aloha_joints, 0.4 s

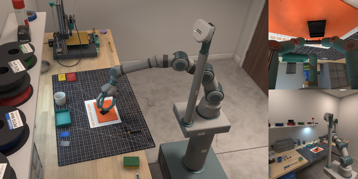R joints -74 31 24 57 33 50 -123, 171 743 60, -30 46 -83, -95 -6 31, 41, tips 0 -32 179, 27 16 179, -24 14 177. Camera -1205 845 1379, 74 -18 -64, -20 -98 4
[-1.292, 0.533, 0.420, 1.003, 0.577, 0.864, -2.140, 0.22, 0.000, -0.032, 0.179, 0.027, 0.016, 0.179, -0.024, 0.014, 0.177]

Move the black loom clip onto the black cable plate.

[-1.262, 0.514, 0.462, 1.018, 0.732, 0.843, -2.345, 0.15, 0.000, -0.028, 0.177, 0.025, 0.010, 0.177, -0.024, 0.014, 0.177]
